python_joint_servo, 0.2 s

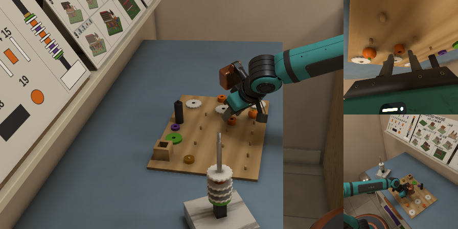R joints 7 -18 131 -30 41 54, 536 -130 862, 43 -39 -82, 67 74 0, 39. Camera 423 1002 1564, 22 -83 -52, -97 -22 -7
arm.servo_j([0.116, -0.315, 2.289, -0.532, 0.719, 0.943])
arm.gripper.move(0.039)

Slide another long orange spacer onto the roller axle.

arm.servo_j([0.116, -0.306, 2.311, -0.551, 0.694, 0.968])
